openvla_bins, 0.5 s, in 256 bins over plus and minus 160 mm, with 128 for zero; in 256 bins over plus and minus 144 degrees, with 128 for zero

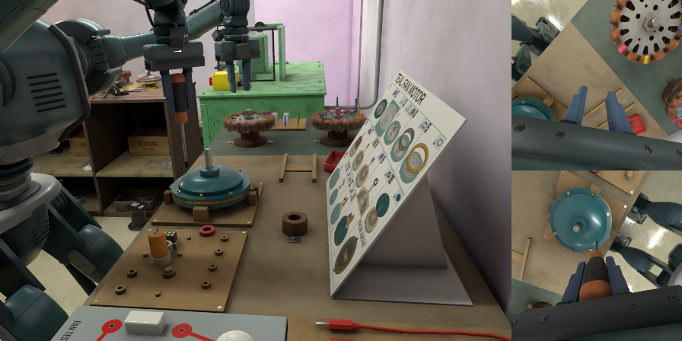R -158 -139 855, 5 93 35, -86 22 -46, 29. L -43 -225 1108, 5 93 36, 89 -21 41, 30. Base. Camera 386, -5 -93 -36

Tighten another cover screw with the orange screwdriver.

131 126 153 126 97 116 0 128 128 128 128 128 128 69 128 128 128
